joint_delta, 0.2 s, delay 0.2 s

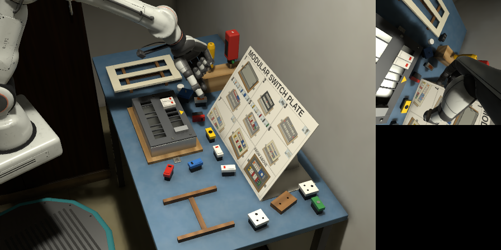R joints 18 20 104 0 30 -93, 661 -223 145, 14 -61 -78, 65 65 -39, 60, tips 21 1 177, 22 103 178, 9 62 106, -14 57 94, -30 55 85. Torso joints 496. Base. Camera -160 -1231 1155, 45 59 -67, 79 -61 -1

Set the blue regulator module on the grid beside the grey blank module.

R571537492791584162483t500518500i500499500m500501500r500499499l500500500 B500500500
